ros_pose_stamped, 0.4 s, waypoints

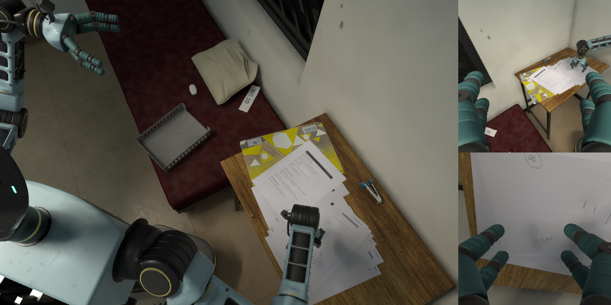R 260 -538 830, -12 -23 -97, 88 -48 0, 67, tips 19 -42 131, 19 41 131, -19 41 131, -19 -41 131. L 485 100 1291, 18 -93 -32, -98 -16 -9, 112, tips 19 66 131, 19 -66 131, -19 -66 131, -19 66 131. Camera 85 -377 1814, 38 17 -91, 32 -95 -4
right_pose: {position: {x: 0.2596, y: -0.5381, z: 0.8296}, orientation: {x: 0.853, y: 0.506, z: -0.111, w: 0.069}}
right_gripper: {position: 0.0671}
right_thumb: {thumb_x: 0.0186, thumb_y: -0.0420, thumb_z: 0.1311}
right_index: {index_x: 0.0186, index_y: 0.0413, index_z: 0.1314}
right_middle: {middle_x: -0.0186, middle_y: 0.0413, middle_z: 0.1314}
right_ring: {ring_x: -0.0186, ring_y: -0.0413, ring_z: 0.1313}
left_pose: {position: {x: 0.4855, y: 0.0999, z: 1.2913}, orientation: {x: 0.601, y: -0.549, z: 0.466, w: 0.348}}
left_gripper: {position: 0.1117}
left_thumb: {thumb_x: 0.0186, thumb_y: 0.0661, thumb_z: 0.1310}
left_index: {index_x: 0.0186, index_y: -0.0662, index_z: 0.1310}
left_middle: {middle_x: -0.0186, middle_y: -0.0662, middle_z: 0.1310}
left_ring: {ring_x: -0.0186, ring_y: 0.0662, ring_z: 0.1310}

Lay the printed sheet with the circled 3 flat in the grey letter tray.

right_pose: {position: {x: 0.2591, y: -0.5378, z: 0.8188}, orientation: {x: 0.853, y: 0.506, z: -0.110, w: 0.069}}
right_gripper: {position: 0.0684}
right_thumb: {thumb_x: 0.0186, thumb_y: -0.0435, thumb_z: 0.1303}
right_index: {index_x: 0.0186, index_y: 0.0431, index_z: 0.1313}
right_middle: {middle_x: -0.0186, middle_y: 0.0431, middle_z: 0.1313}
right_ring: {ring_x: -0.0186, ring_y: -0.0417, ring_z: 0.1313}
left_pose: {position: {x: 0.4856, y: 0.1001, z: 1.2912}, orientation: {x: 0.601, y: -0.549, z: 0.466, w: 0.349}}
